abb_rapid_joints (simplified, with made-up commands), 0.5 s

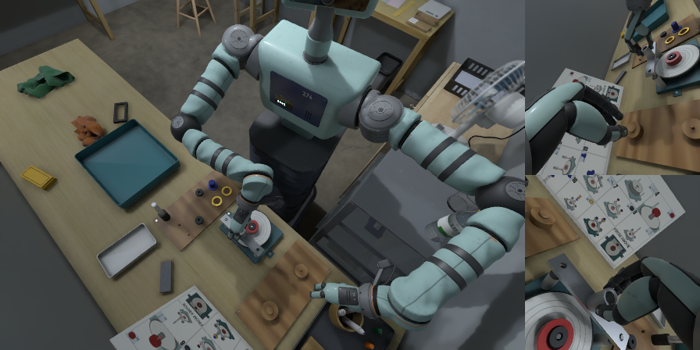R joints 74 16 -67 97 70 -118 127, 470 73 125, 2 0 -100, 100 0 2, 19, tips 13 23 104, 18 55 105, 4 54 106. L joints 72 94 -79 98 158 -50 -54, 486 345 197, 9 -15 -98, -50 85 -18, 9, tips 13 -28 105, 18 -50 106, 3 -50 105. Torso joints 259. Base. Camera 609 209 850, -41 -24 -88, -58 81 5
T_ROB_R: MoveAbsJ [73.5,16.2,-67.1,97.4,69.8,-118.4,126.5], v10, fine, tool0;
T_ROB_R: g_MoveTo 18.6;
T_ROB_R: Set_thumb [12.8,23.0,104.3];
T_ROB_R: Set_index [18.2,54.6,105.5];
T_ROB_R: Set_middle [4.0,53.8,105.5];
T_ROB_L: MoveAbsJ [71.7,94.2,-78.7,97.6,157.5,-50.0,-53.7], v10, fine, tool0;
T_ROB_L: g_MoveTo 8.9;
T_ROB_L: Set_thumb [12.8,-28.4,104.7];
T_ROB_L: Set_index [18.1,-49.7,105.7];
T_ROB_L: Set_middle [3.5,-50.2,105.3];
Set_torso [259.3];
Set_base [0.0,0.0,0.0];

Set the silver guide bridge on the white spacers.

T_ROB_R: MoveAbsJ [71.8,15.8,-68.6,96.2,66.4,-115.5,125.3], v40, fine, tool0;
T_ROB_R: g_MoveTo 3.7;
T_ROB_R: Set_thumb [15.2,40.9,98.4];
T_ROB_R: Set_index [17.3,41.8,101.5];
T_ROB_R: Set_middle [4.1,49.4,104.1];
T_ROB_L: g_MoveTo 9.1;
T_ROB_L: Set_thumb [12.5,-28.8,104.7];
T_ROB_L: Set_middle [3.5,-50.3,105.3];
